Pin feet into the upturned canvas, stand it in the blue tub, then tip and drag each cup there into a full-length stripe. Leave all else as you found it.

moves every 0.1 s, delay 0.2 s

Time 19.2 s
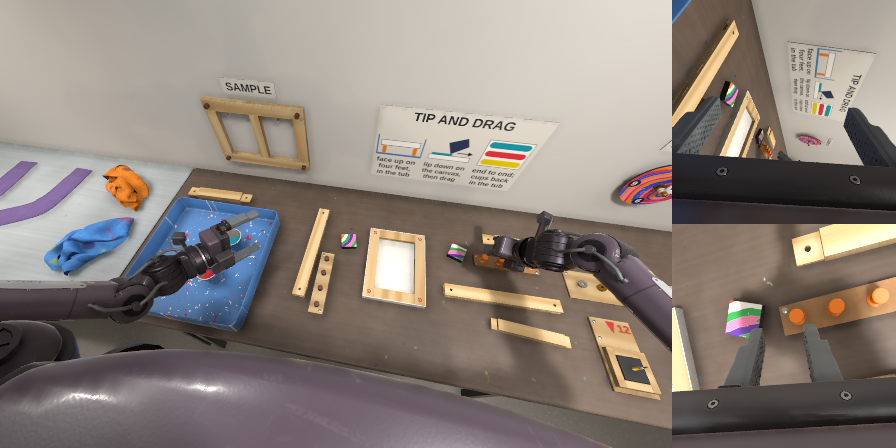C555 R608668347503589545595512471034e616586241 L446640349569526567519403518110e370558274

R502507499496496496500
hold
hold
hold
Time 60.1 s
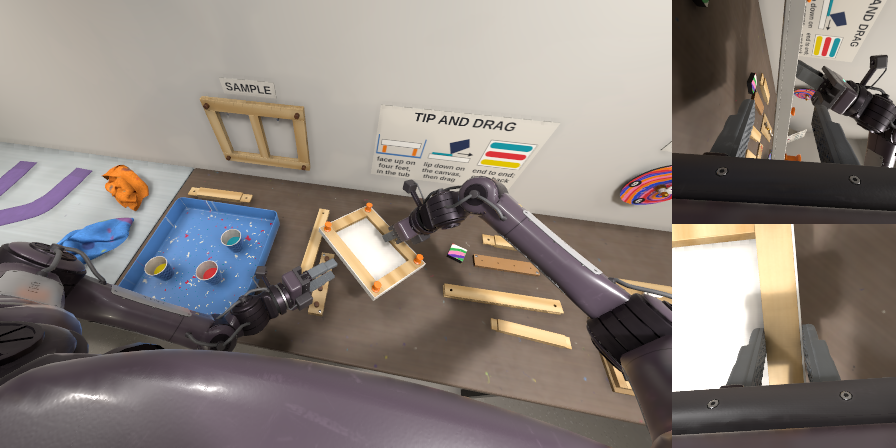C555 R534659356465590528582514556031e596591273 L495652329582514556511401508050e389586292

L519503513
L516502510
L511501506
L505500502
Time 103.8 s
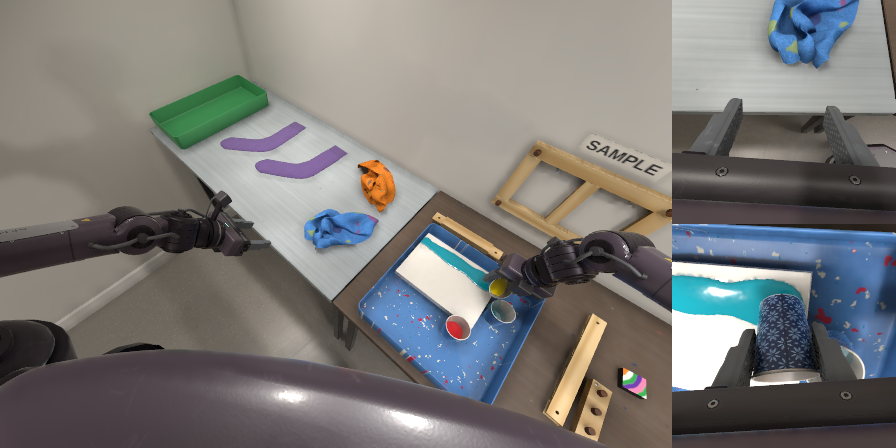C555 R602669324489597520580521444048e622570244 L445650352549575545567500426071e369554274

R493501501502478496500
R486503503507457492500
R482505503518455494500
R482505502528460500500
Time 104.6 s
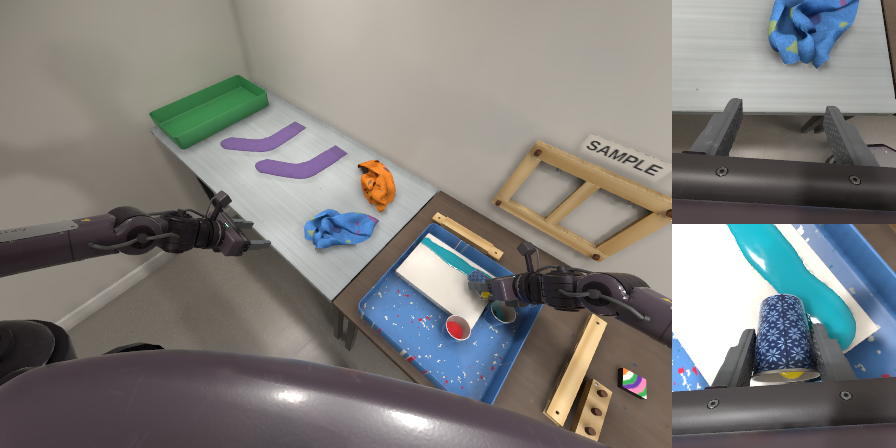C555 R592673326473585545594515529048e624568237 L445649352549575545567500426071e369554274

R466500528513490498500
R470497525510497503500
R475496520509500506500
R477495518510500506500
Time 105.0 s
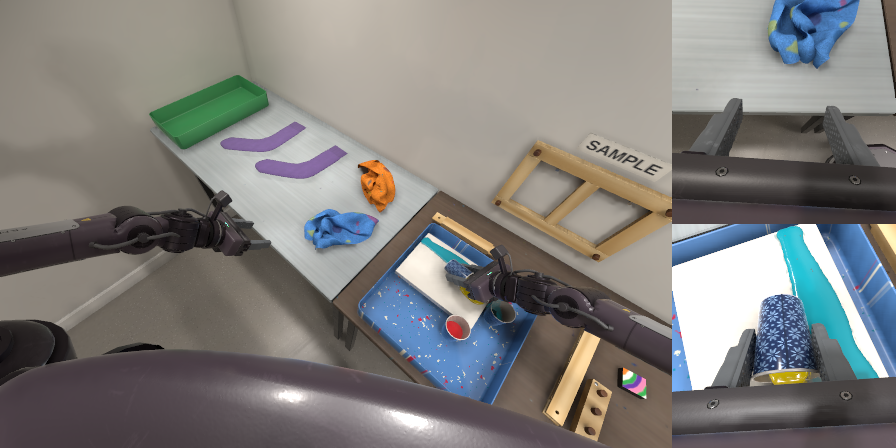C555 R578674337464573558585500553048e622574239 L445650352549575545567500426071e369554274

R479495517510500506500
R481495516510500506500
R481496516510501506500e491514510
R481496516509501506500
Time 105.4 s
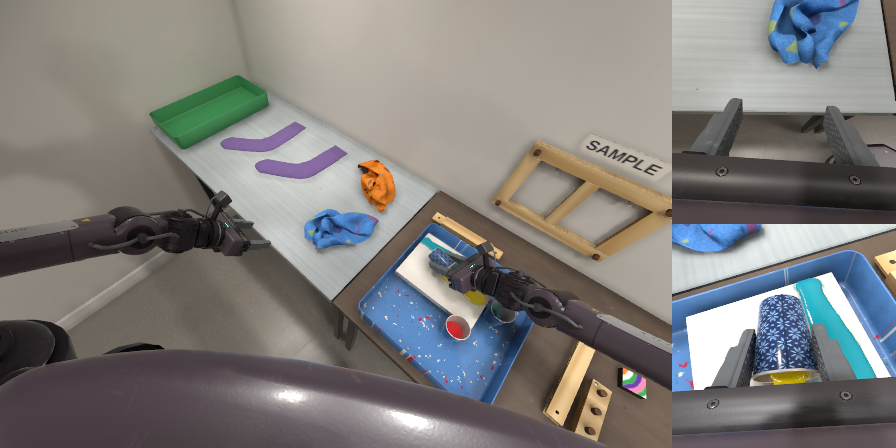C555 R568672346458560568585500553048e618581243 L445650352549575545567500426071e369554274

R482496515508500505500
R483497514508500505500
R484498513507500504500
R484497513506500503500
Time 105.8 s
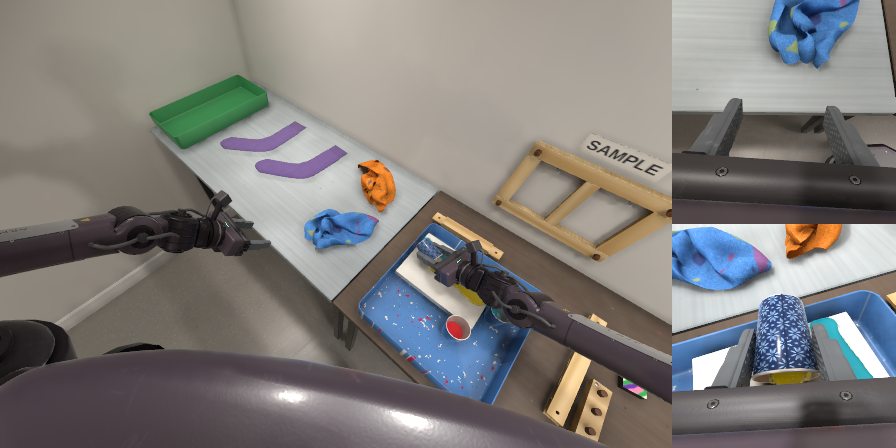C555 R561671353453547575585500553048e615586246 L445650352549575545567500426071e369554274

R486496512504500502500
R488495510503500502500
R492495507
R493495504
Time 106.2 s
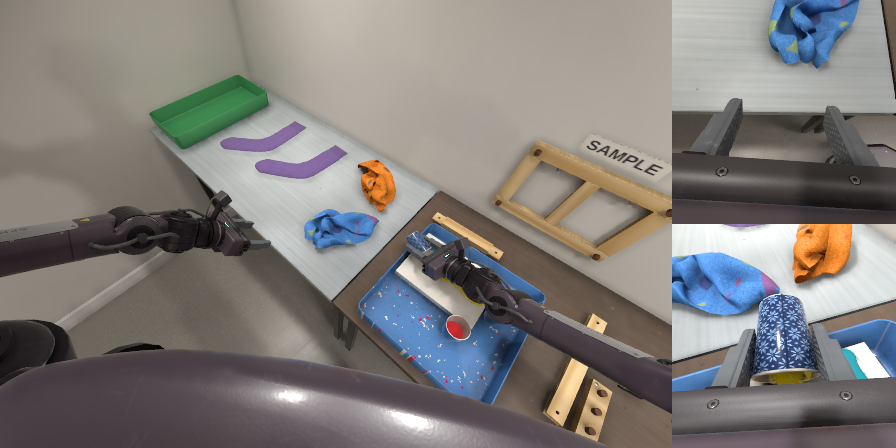C555 R554669359452539578585500553048e610592250 L445650352549575545567500426071e369554274

R496495502
R498497501499500500500
R500499502492501497500
R501500502483502494500
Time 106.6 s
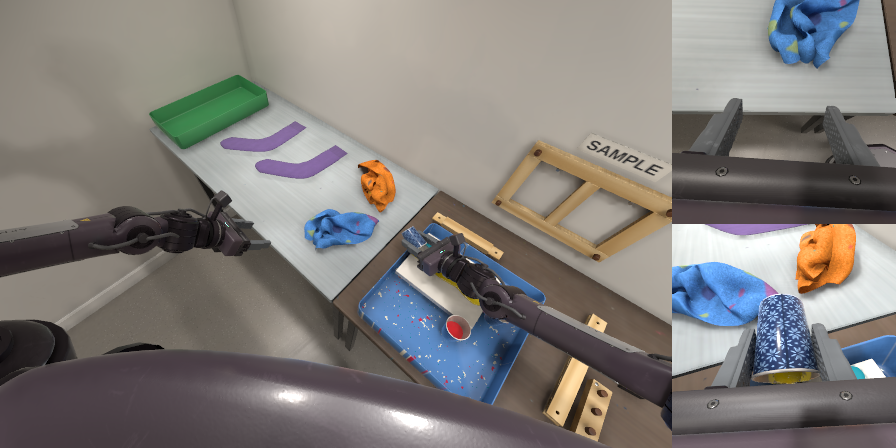C555 R551668361451538579585500553048e609593252 L445650352549575545567500426071e370554274

R504503501470507494500
R507505500461513495500
R512499499457521496500
R517493497457528497500
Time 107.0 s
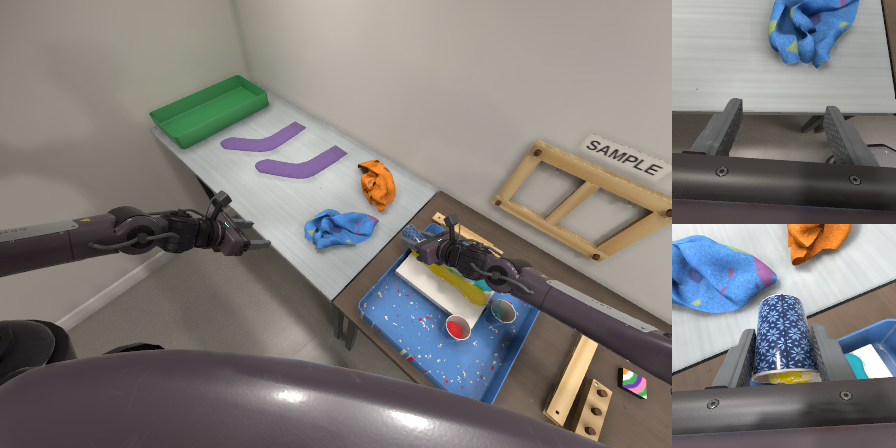C555 R552669362460565565589511544048e610588256 L445650352549575545567500426071e369554274

R521491495461537499500
R523494492467545501500
R515497489478542503500
R503500487491532505500
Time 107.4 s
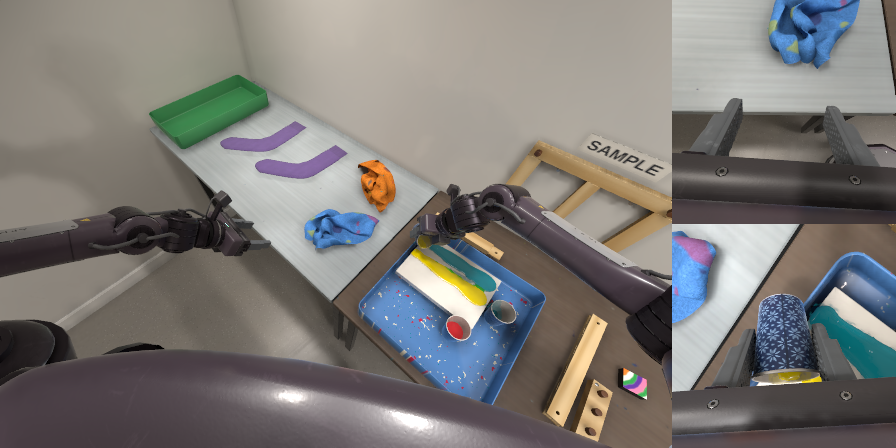C555 R560667361483594529597521488048e604583273 L445650352549575545567500426071e370554273

R495501484500534508500
R491501480503542511500
R489501479503547513500
R488502479503548515500
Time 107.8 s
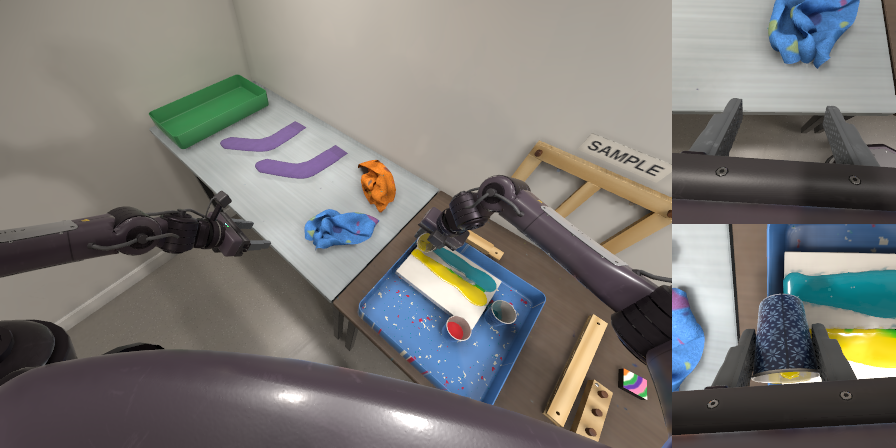C555 R561667355488596525572526436048e601585273 L445650352549575545567500426071e370554273

R488502480504548515500
R489501480505547516500
R489500479505547517500
R490501478506547518500
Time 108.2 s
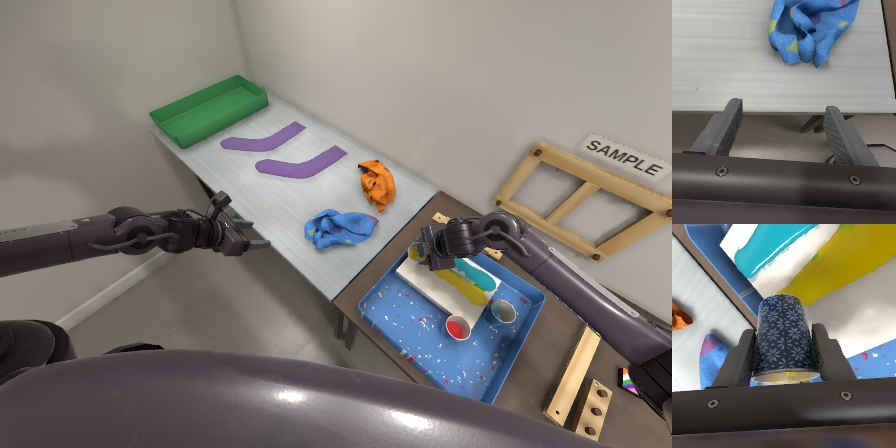C555 R555668347491592539505539408048e605594259 L445650352549575545567500426071e370554274

R490501479507546518500e498512469
R490501478508546518500e497510471
R490501479509545519500e497509475
R490502479510543519500e497506482
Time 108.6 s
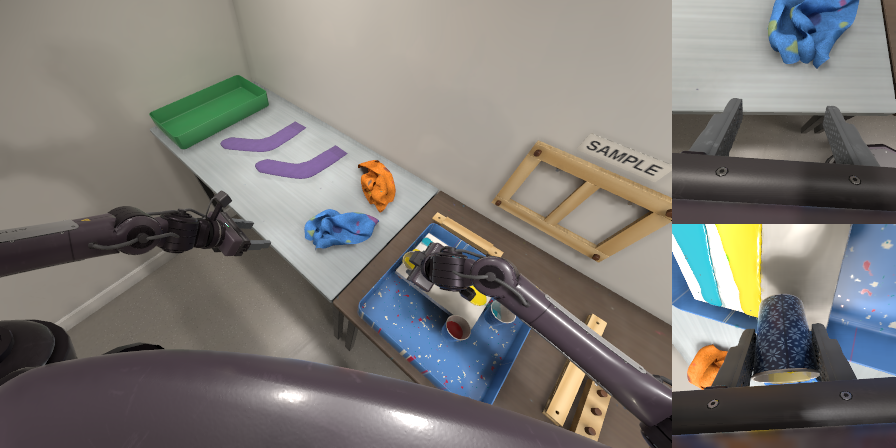C555 R551668338499586551435538434048e605600245 L445650352549575545567500426071e370554274

R491503481510540519500e498502494
R493503482511537518500e496503505
R495505484511534516500e491507511
R495514485509528513500
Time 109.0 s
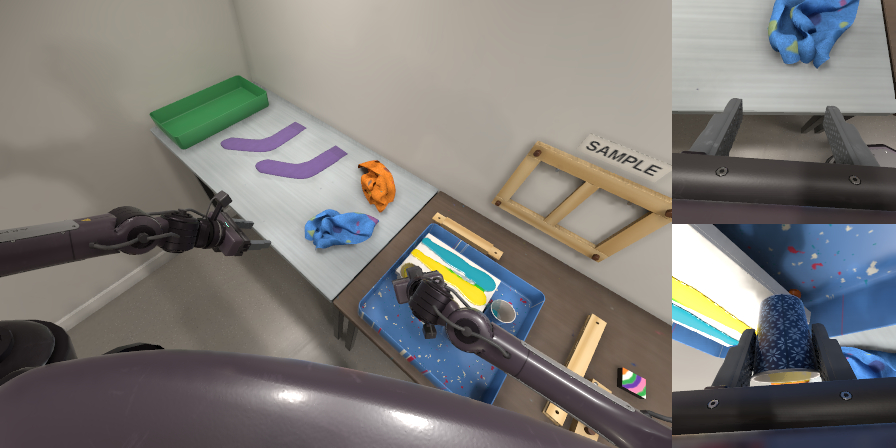C555 R546670330511579560402519492048e604602237 L445650352549575545567500426071e370554274

R497521489507522509500
R499525494505512505500
R501524498
R502516499
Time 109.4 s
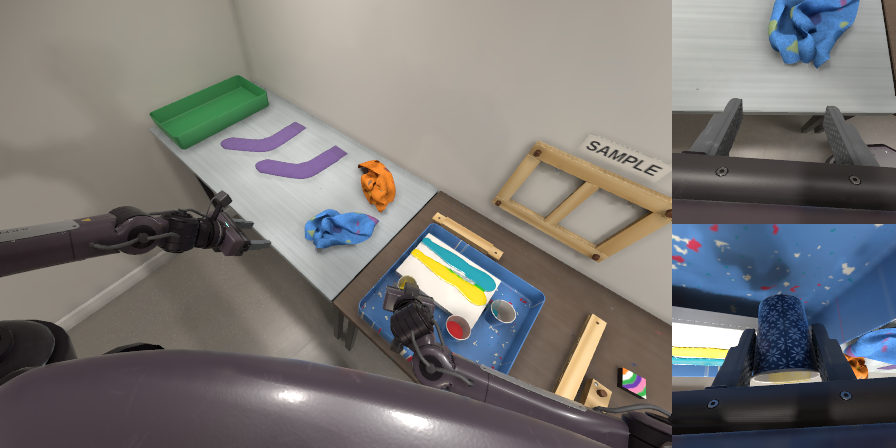C555 R544677324521575563405501531048e599607241 L445650352549575545567500426071e370554274

R501508499500500500523
hold
hold
hold
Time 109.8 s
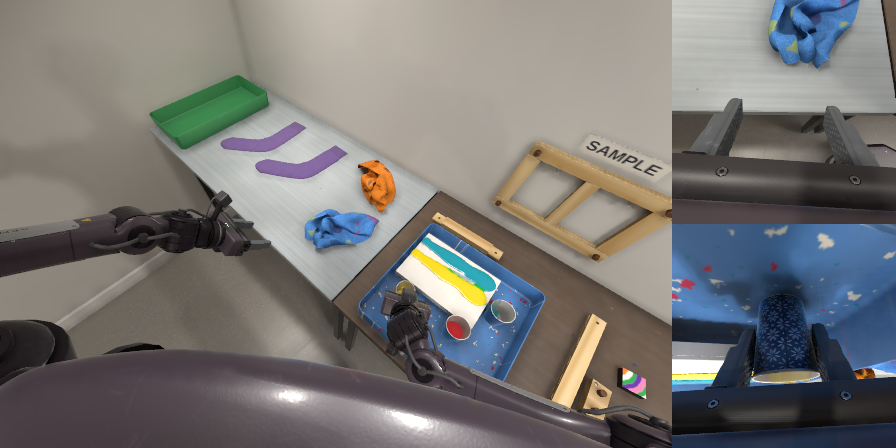C555 R544683324521574564405500532048e595610240 L445650352549575545567500426071e370554274

hold
hold
R501498498
R500493497
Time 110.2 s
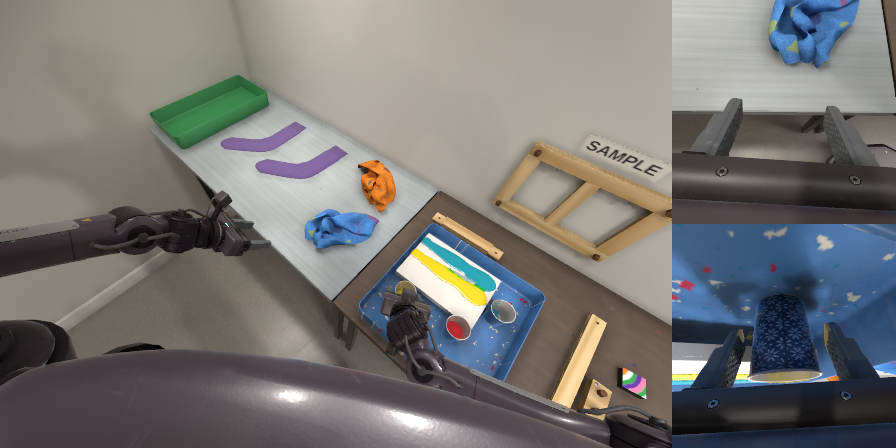C555 R544683324521574564405500532071e595610240 L445650352549575545567500426071e370554274

R499486495
R499478492e508494504
R499471490e510492506
R499464489e510490508
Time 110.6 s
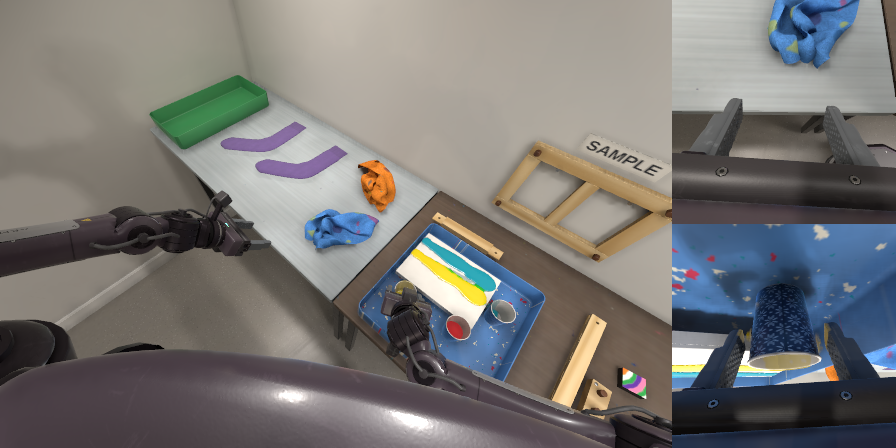C555 R544679323521574564405500532071e596609240 L445650352549575545567500426071e370554274

R503462488e511489508
R515472482e517485498
R526484475500501500500e524480485
R534492470500503500500e525477478
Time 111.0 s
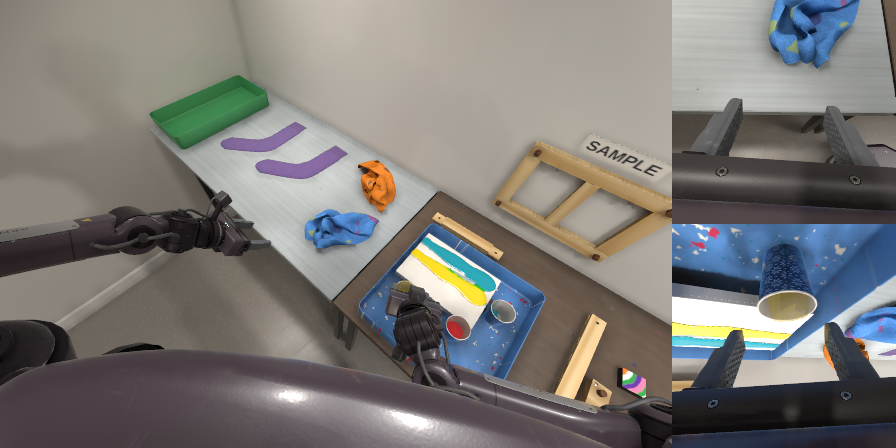C555 R544664318521574564405499532071e601604243 L445650352549575545567500426071e370554274

R538497468500506500500e522478477
R540502468500512500500e513486482
R538504470500516500500
R530504476500515499500e501501487
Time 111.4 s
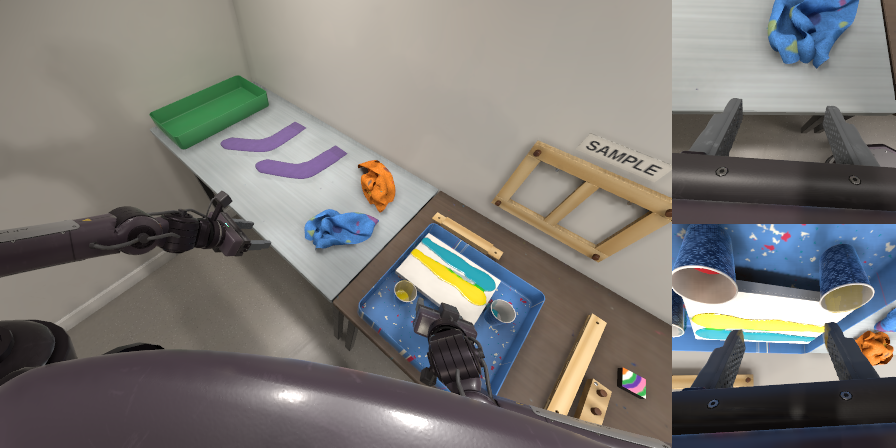C555 R559661305525575562408499538071e611595235 L445650352549575545567500426071e369554275

R522503482500511499500e497503487
R512502490e498502492
hold
R501500499500501500500
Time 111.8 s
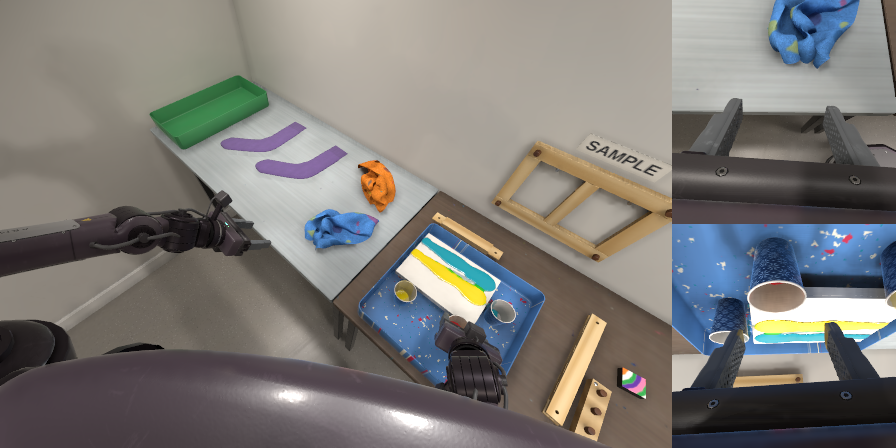C555 R571663296536575556416500555071e612593228 L445650352549575545567500426071e370554275

hold
hold
R500506500
R501514501
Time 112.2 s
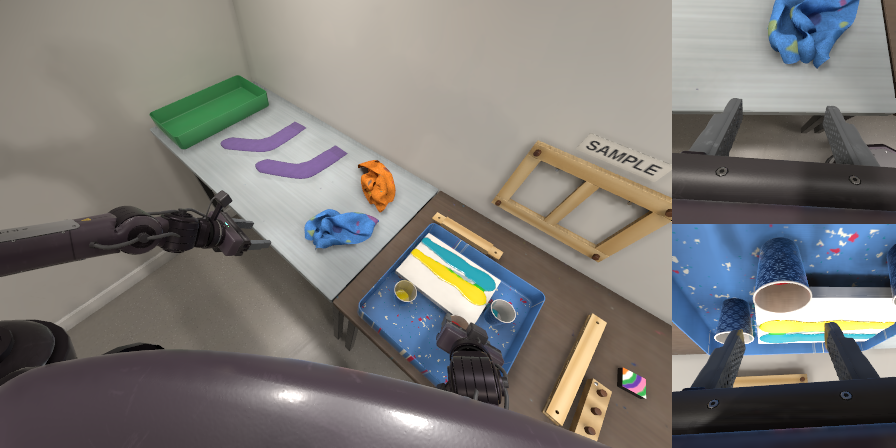C555 R571663296537575555417500556071e612594228 L445650352549575545567500426071e370554275

R502522503
R503526504
R503525504
R503522503
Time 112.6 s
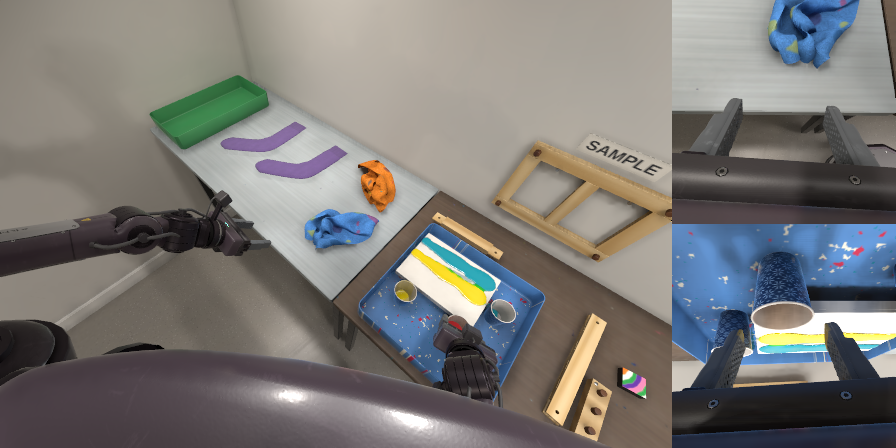C555 R572670297537574555417500556071e612594228 L445650352549575545567500426071e370554275

R504519504
R504517503
R503513502
R501509502500499500496
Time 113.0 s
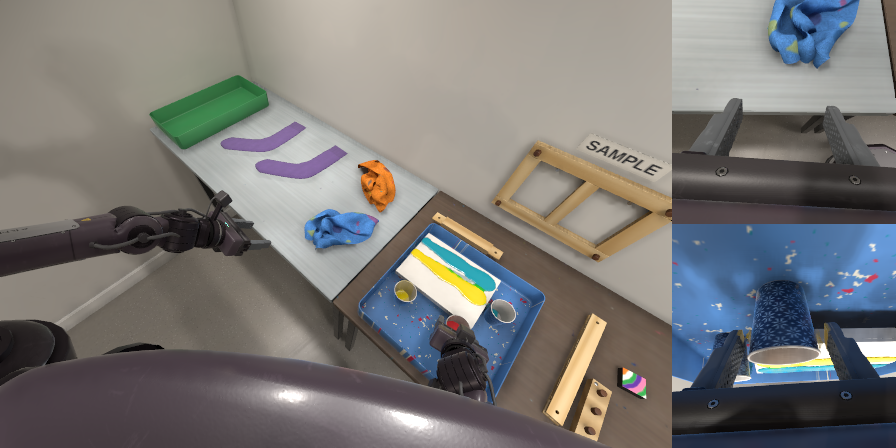C555 R573680299537574555417500556071e610596227 L445650352549575545567500426071e370554275

R500504501
R501501499
hold
R500499499500500500496
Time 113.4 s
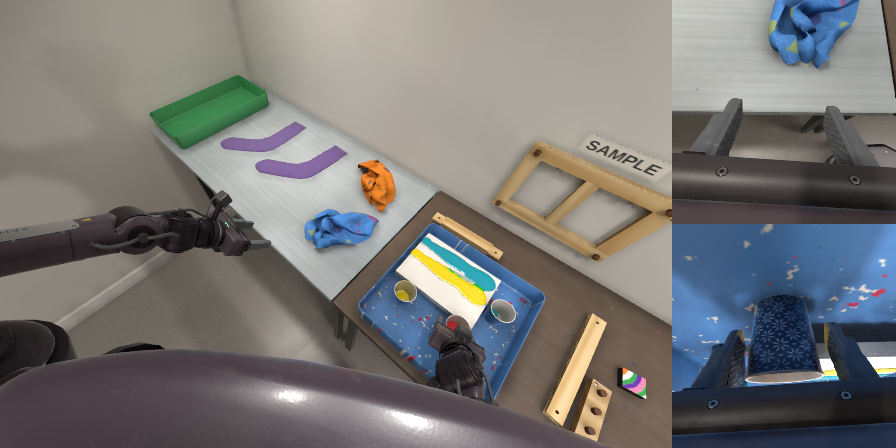C555 R574683300537574556417500555069e609597227 L445650352549575545567500426071e370554274

hold
R500499499501500500496
hold
R500500499500500500496
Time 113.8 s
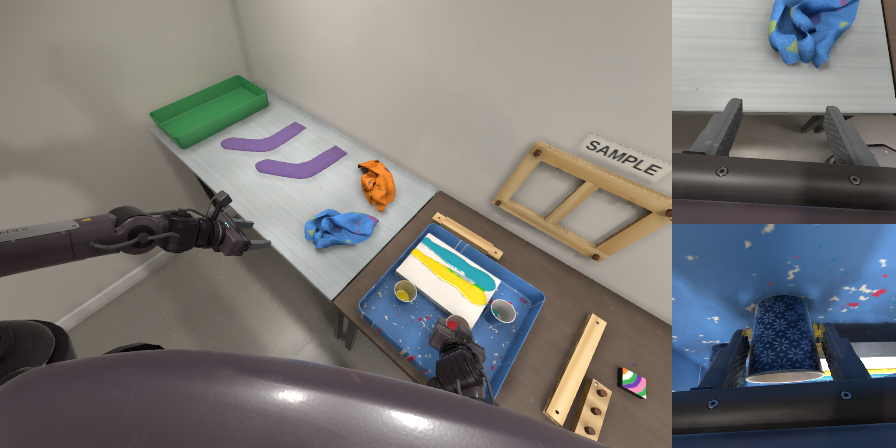C555 R574683300537574556417500555059e610597227 L445650352549575545567500426071e370554275

hold
R500500499500500500496
hold
R500499499500500500496
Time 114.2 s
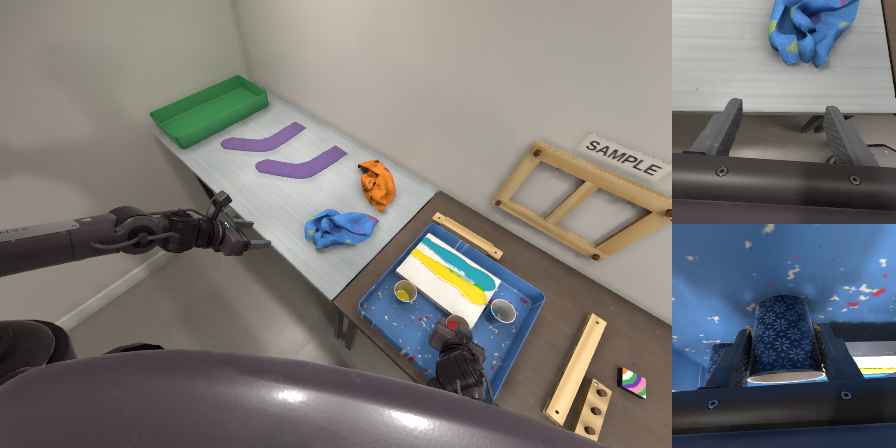C555 R574683300537574556417500555055e609597227 L445650352549575545567500426071e370554275

R500492499e504495503
R501483499500500500496
R501475500499497499505
R502470501497492498500
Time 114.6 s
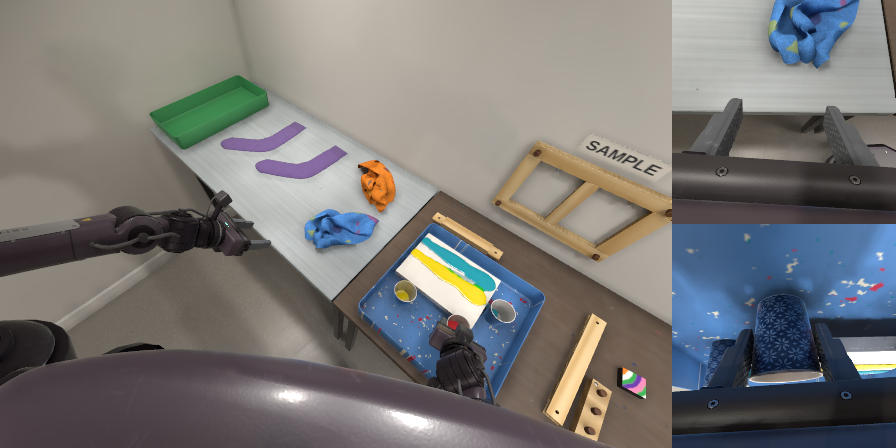C555 R574681300537574556417500555052e610596228 L445650352549575545567500426071e370554275

R504475504493481494505
R505484507490469490500
R506491507488463489500
R506496506487460488505
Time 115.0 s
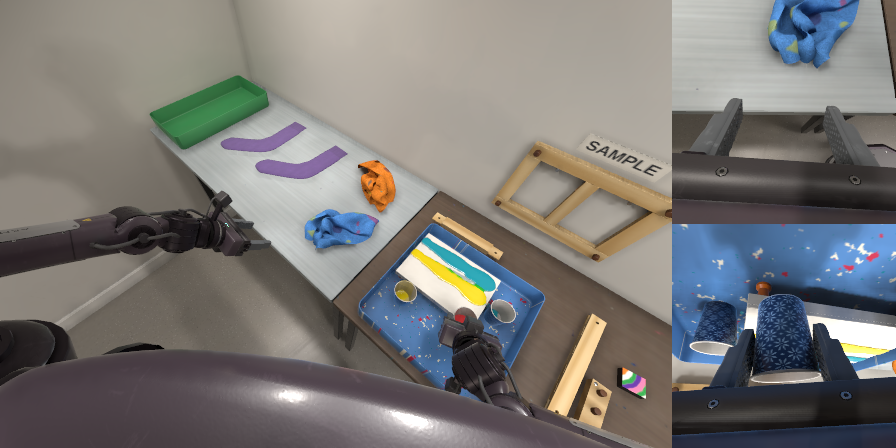C555 R575670302530576557407510536049e616587226 L445650352549575545567500426071e370554275

R507498505487459487500
R507499505489459486500
R507499505490458486500
R507500506491458486500
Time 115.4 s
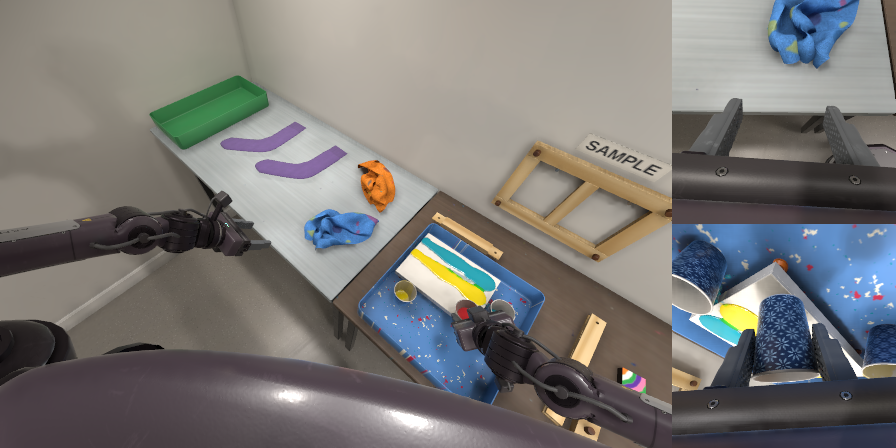C555 R577668305512583555408530475048e623571224 L445650352549575545567500426071e369554275

R508500505492458487500
R508500505493458487500
R508499505495458487500
R508499505496457487500
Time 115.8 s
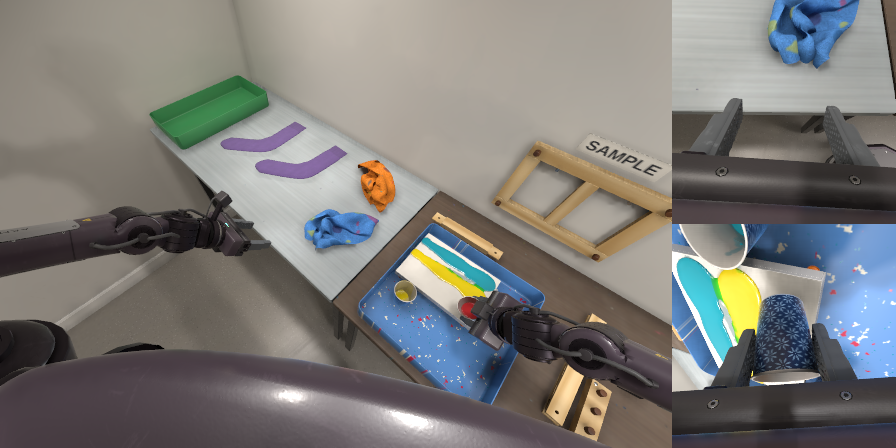C555 R581669308496589546450538422048e625565225 L445650352549575545567500426071e370554274

R508499505496457488500
R508499505496458488500
R508499505497457488500e499505517
R508500505498457489500e499504518
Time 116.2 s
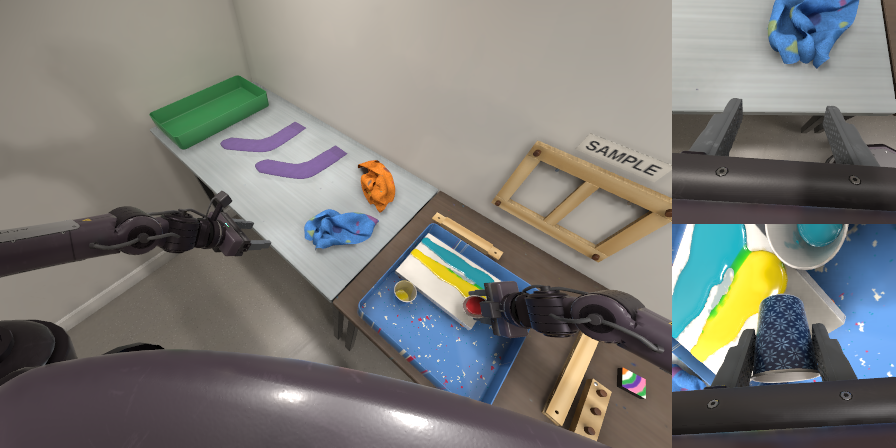C555 R584668311487593534515536408048e625565228 L445650352549575545567500426071e369554274

R509500505499457490500
R508502504499459491500
R507502503499468493500
R505502502499479495500
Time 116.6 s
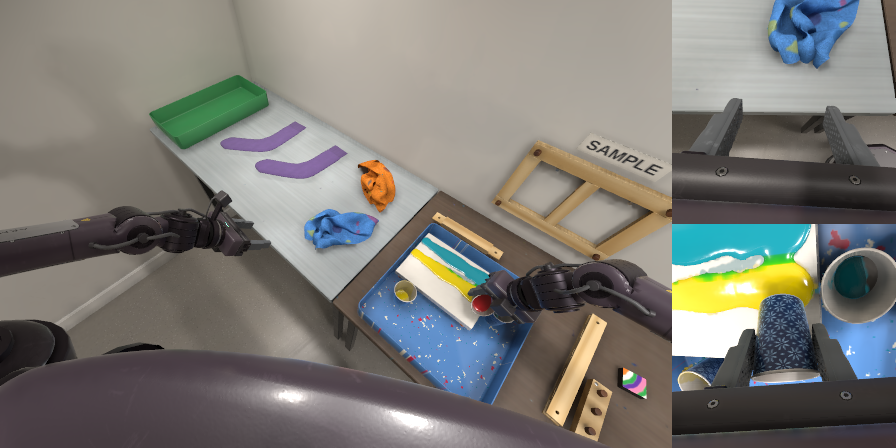C555 R588669313484596522573526437048e624567235 L445650352549575545567500426071e369554274

R502501501500489497500
hold
R500499499
hold
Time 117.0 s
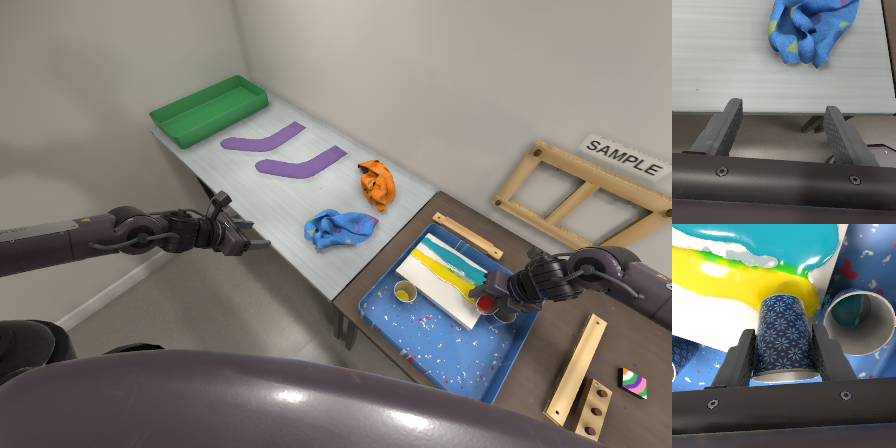C555 R590670314485597516589521459048e623569239 L445650352549575545567500426071e369554274

hold
hold
hold
R500499499
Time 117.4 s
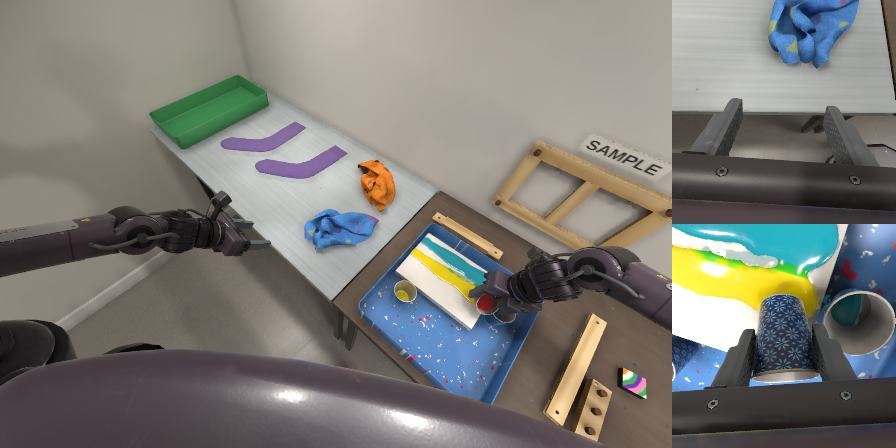C555 R590669314485597517589521459048e623569240 L445650352549575545567500426071e369554274

hold
hold
hold
R494501499504478496500
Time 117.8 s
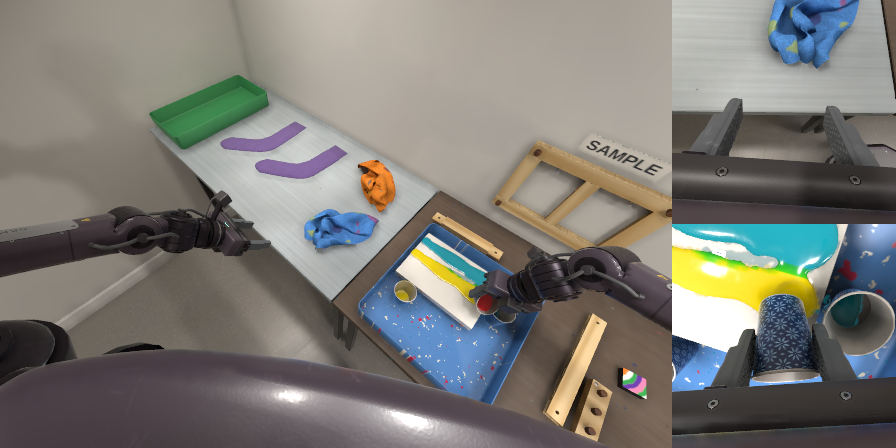C555 R590669314485597517589521459048e623569239 L445650352549575545567500426071e369554274

R488503499509457493500
R484504499519455498500
R482505497527459505500
R482505499532463506500
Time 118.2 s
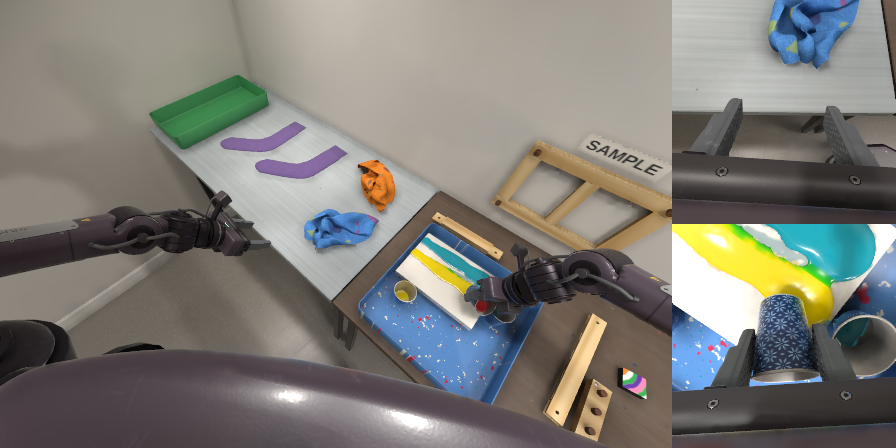C555 R586670314483597520598517499048e623569240 L445650352549575545567500426071e369554274

R480505504532467504500
R473505514526474500500
R467503524519482498500
R467500527513490500500
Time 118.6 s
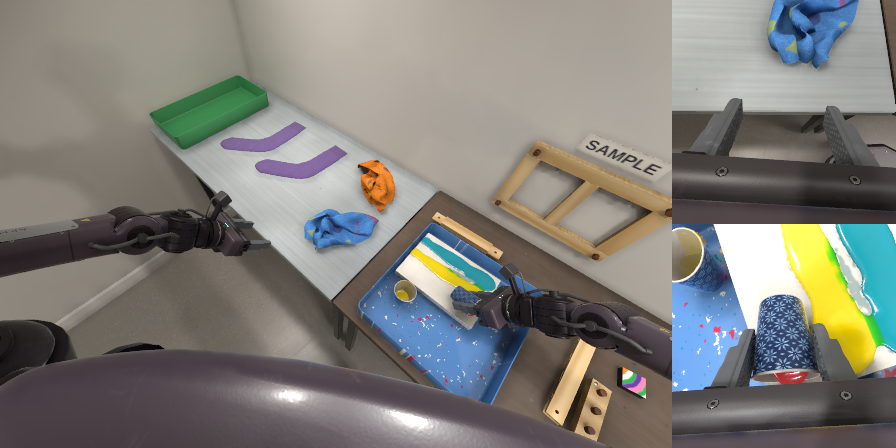C555 R578673316460580545582510556048e624567232 L445649352549575545567500426071e369554275

R471498525509497504500 L499500500
R475496521508500507500
R478495518509500508500
R480495517509500508500e493513511
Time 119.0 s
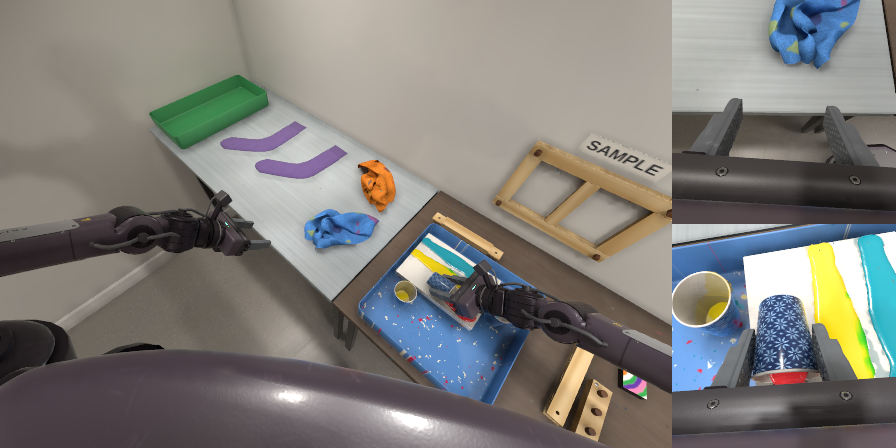C555 R564673327452570553574500567048e622575236 L445650352549575545567500426071e370554274

R480495516508500508500
R482495517508501507500
R482497516508501507500
R482497514508500507500
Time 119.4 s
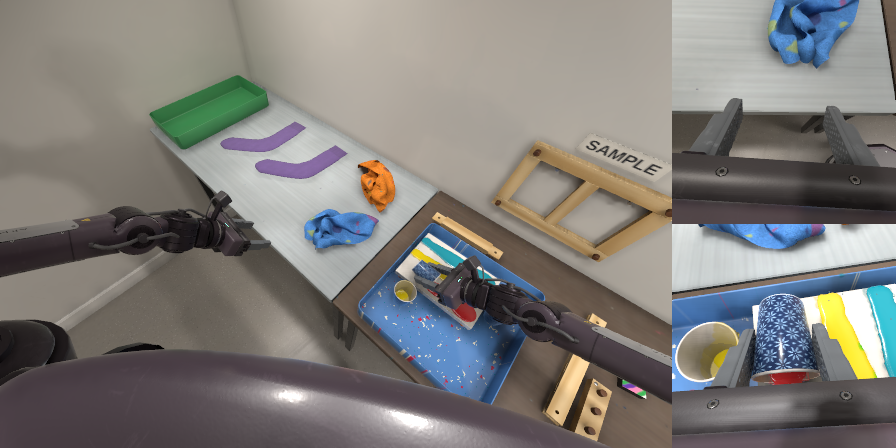C555 R555671336445556561574500567048e619581241 L445650352549575545567500426071e369554274

R483496514507500506500
R484497513506500505500
R485498513505500504500
R487496512504500503500
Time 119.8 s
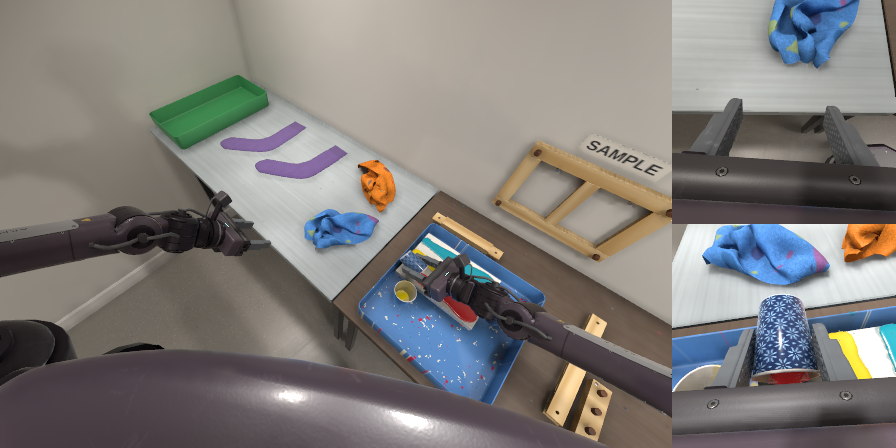C555 R547670343440544567575500567048e615588244 L445650352549575545567500426071e370554274

R489495510502500502500
R491495508501500501500
R493496505501500501500
R496497502
